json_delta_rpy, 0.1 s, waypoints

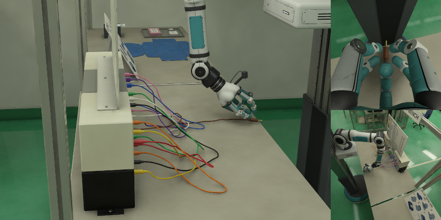R 203 -71 37, -73 20 -65, 66 43 -61, 28, tips 0 -25 147, 23 -8 146, 12 17 146, 13 -17 93, -20 -6 146. Base. Camera 755 1674 716, -12 -93 -35, -99 13 0

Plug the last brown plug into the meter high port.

{"arm": {"position": {"x": -10.5, "y": 2.0, "z": -22.6}, "thumb": {"thumb_x": 0.0, "thumb_y": 0.1, "thumb_z": -0.1}, "index": {"index_x": 0.1, "index_y": 0.0, "index_z": 0.0}, "middle": {"middle_x": -0.1, "middle_y": 0.0, "middle_z": 0.0}, "ring": {"ring_x": -0.3, "ring_y": -0.2, "ring_z": 0.3}, "little": {"little_x": 0.1, "little_y": -0.1, "little_z": 0.0}}, "base": {"forward": 0.0, "left": 0.1, "turn_left": 0.0}}
